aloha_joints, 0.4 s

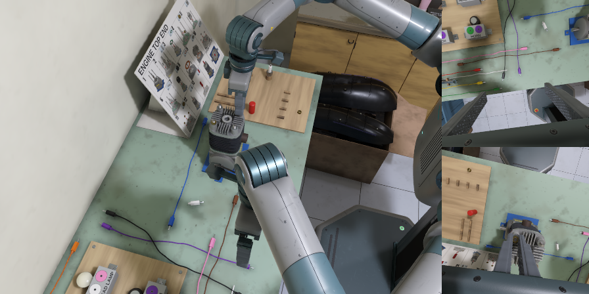R joints 107 14 -95 83 -73 91 -115, 629 -2 1045, 0 0 -100, -7 100 0, 12. L joints 116 63 -92 112 -71 105 -129, 505 375 1101, 0 0 -100, 1 -100 0, 128. Torso joints 651. Base. Camera 466 737 1924, 16 -55 -82, -96 -29 0
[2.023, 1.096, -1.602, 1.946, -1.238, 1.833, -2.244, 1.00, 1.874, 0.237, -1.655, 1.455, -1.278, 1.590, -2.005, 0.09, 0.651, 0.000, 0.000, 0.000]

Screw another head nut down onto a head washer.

[2.023, 1.097, -1.602, 1.946, -1.239, 1.833, -2.245, 1.00, 1.943, 0.225, -1.767, 1.459, -1.200, 1.507, -0.988, 0.00, 0.650, 0.000, 0.000, 0.000]
